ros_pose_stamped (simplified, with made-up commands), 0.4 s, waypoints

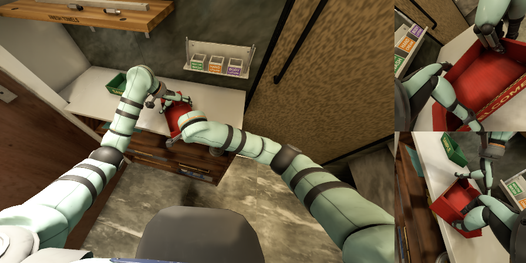R 468 76 828, 6 1 -100, 93 35 6, 0, tips 12 31 105, 14 46 106, 5 37 57. L 576 129 832, -2 3 -100, -41 91 4, 81, tips 13 31 90, 18 -110 90, 4 -108 93. Base. Camera 177 5 1284, 54 4 -84, 6 -100 -1
right_pose: {position: {x: 0.4679, y: 0.0761, z: 0.8284}, orientation: {x: 0.568, y: 0.823, z: 0.022, w: 0.019}}
right_gripper: {position: 0.0000}
right_thumb: {thumb_x: 0.0125, thumb_y: 0.0314, thumb_z: 0.1047}
right_index: {index_x: 0.0136, index_y: 0.0459, index_z: 0.1055}
right_middle: {middle_x: 0.0051, middle_y: 0.0366, middle_z: 0.0567}
left_pose: {position: {x: 0.5764, y: 0.1294, z: 0.8325}, orientation: {x: 0.209, y: -0.978, z: -0.017, w: 0.006}}
left_gripper: {position: 0.0806}
left_thumb: {thumb_x: 0.0131, thumb_y: 0.0305, thumb_z: 0.0896}
left_index: {index_x: 0.0180, index_y: -0.1099, index_z: 0.0898}
left_middle: {middle_x: 0.0038, middle_y: -0.1084, middle_z: 0.0930}
base: {forward: 0.0000, left: 0.0000, turn_left: 0.000}

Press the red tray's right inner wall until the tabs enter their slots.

right_pose: {position: {x: 0.4680, y: 0.0761, z: 0.8234}, orientation: {x: 0.568, y: 0.823, z: 0.019, w: 0.015}}
right_thumb: {thumb_x: 0.0175, thumb_y: 0.0634, thumb_z: 0.0877}
right_index: {index_x: 0.0206, index_y: 0.0159, index_z: 0.0875}
right_middle: {middle_x: 0.0051, middle_y: 0.0376, middle_z: 0.0540}
left_pose: {position: {x: 0.5771, y: 0.1304, z: 0.8285}, orientation: {x: 0.210, y: -0.978, z: -0.013, w: 0.005}}
left_thumb: {thumb_x: 0.0126, thumb_y: 0.0265, thumb_z: 0.0926}
left_index: {index_x: 0.0179, index_y: -0.1064, index_z: 0.0924}
left_middle: {middle_x: 0.0033, middle_y: -0.1066, middle_z: 0.0939}
base: {forward: 0.0001, left: -0.0001, turn_left: 0.000}
